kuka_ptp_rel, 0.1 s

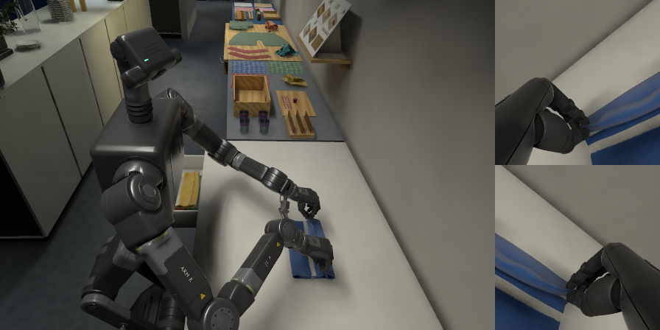R joints 36 30 -58 103 2 -69 61, 523 -114 874, 25 0 -97, 97 1 25, 0, tips 15 39 125, 22 52 126, 5 51 125, -13 47 122, -28 49 109. L joints 33 22 -52 99 -3 -72 56, 528 87 872, 25 1 -97, -97 -2 -25, 0, tips 15 -36 125, 22 -50 126, 5 -52 126, -13 -47 122, -28 -49 109. Torso joints 361. Base. Camera 233 -725 1731, 5 79 -61, 100 -3 4

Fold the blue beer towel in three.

R: PTP_REL {A1 -0.64, A2 0.25, A3 -0.26, A4 0.31, A5 0.19, A6 -0.14, A7 -0.07}
L: PTP_REL {A1 -0.53, A2 0.28, A3 -0.40, A4 0.23, A5 0.31, A6 -0.27, A7 0.36}
